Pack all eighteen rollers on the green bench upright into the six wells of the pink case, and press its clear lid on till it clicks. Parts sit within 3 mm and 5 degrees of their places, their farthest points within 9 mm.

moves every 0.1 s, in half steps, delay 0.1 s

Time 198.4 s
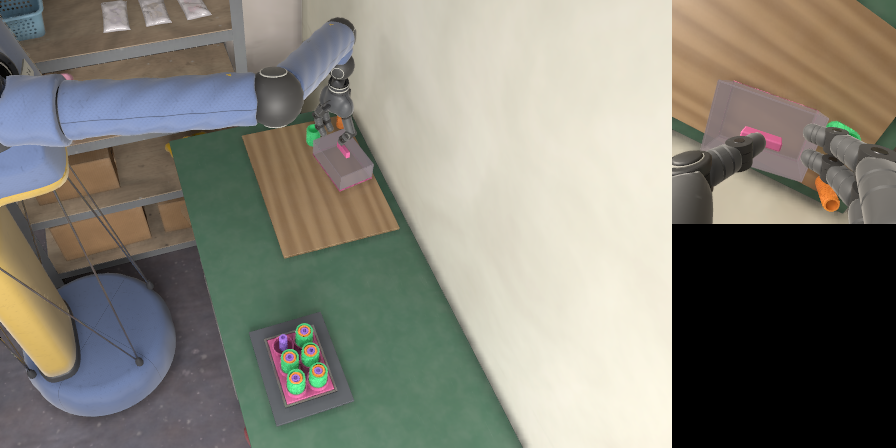C553 R519836594499600500428499569040t500468676i515530678m485531678e478712504

R517494608500508496500e459518630
R514500602501508498500e454532631
R513502594501508498500e443534629
R511516579500506496500
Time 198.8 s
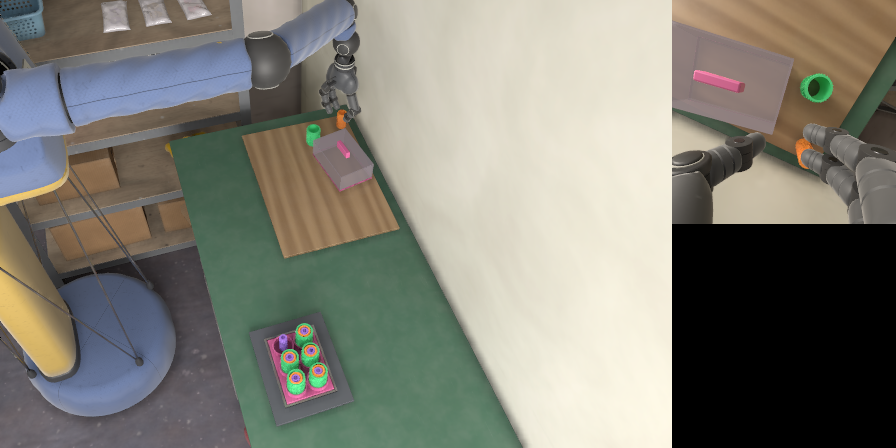C553 R523836617499600500432499573040t500468676i515530678m485531678e468716531

R507528565502502492500
R503536542502500492500
R500538519501500494500
R500524504
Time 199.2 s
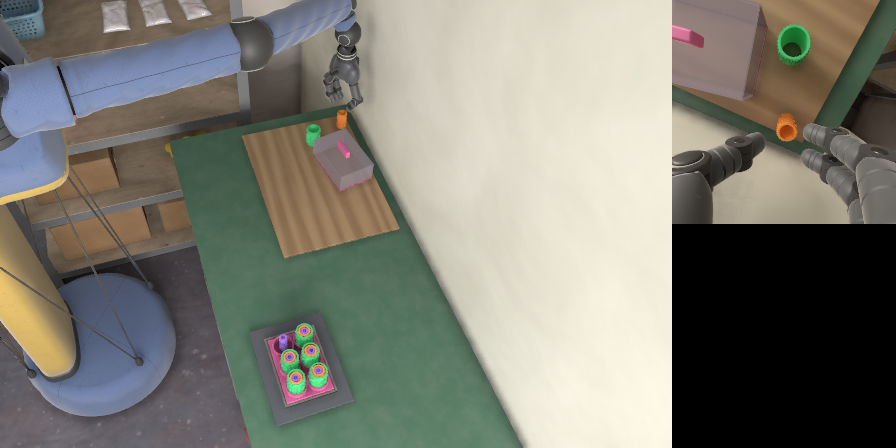C553 R525842630502600501434501575040t500468676i515530678m485531678e459724545

hold
R497498498501500498500
R495498497
hold
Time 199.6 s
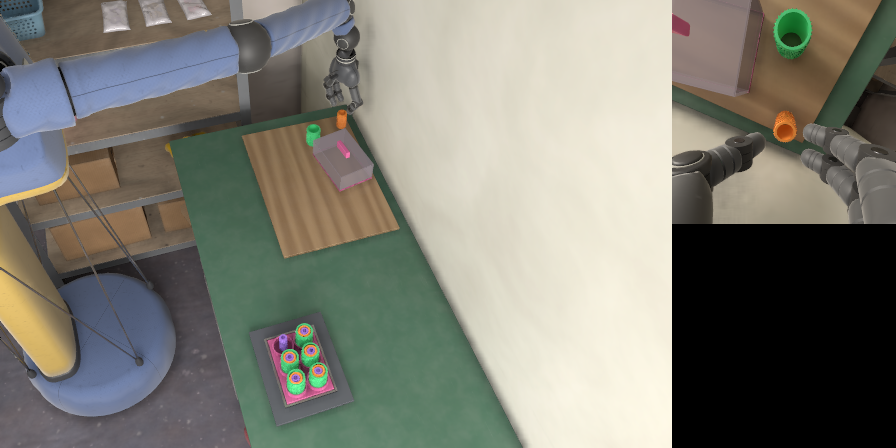C553 R525844630503600501434501575040t500468676i515530678m485531678e460725544

hold
hold
R496498500
R496506500t500502500i500498500m500499500
R496522500t500505499i500496499m500496499
